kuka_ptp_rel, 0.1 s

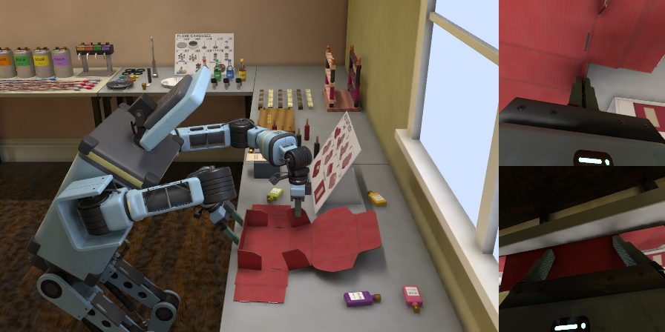R joints 136 -8 -113 115 59 -85 129, 417 77 32, 63 1 -78, -2 100 0, 110. L joints 124 26 -91 76 -89 90 -129, 613 153 73, 2 -1 -100, -1 100 -1, 3. Torso joints 319. Base. Camera 674 -1495 1010, -12 90 -42, 99 13 -2

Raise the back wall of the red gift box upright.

L: PTP_REL {A1 -0.05, A2 2.11, A3 -0.24, A4 5.39, A5 -1.89, A6 -1.38, A7 3.29}
L: GRIP(0.4)
